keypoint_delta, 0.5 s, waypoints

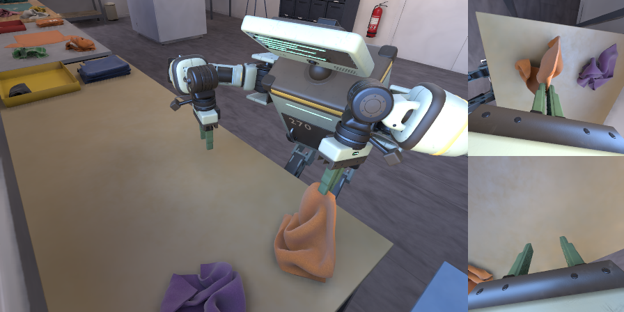R -88 492 716, -1 100 -1, -37 0 93, 54. L 208 423 429, -20 97 -12, -84 -23 -49, 6. Base. Camera 626, 0 61 79, 100 0 0

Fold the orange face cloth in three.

R500500500500499500500499500 L468428506495496487484496486 B500500500
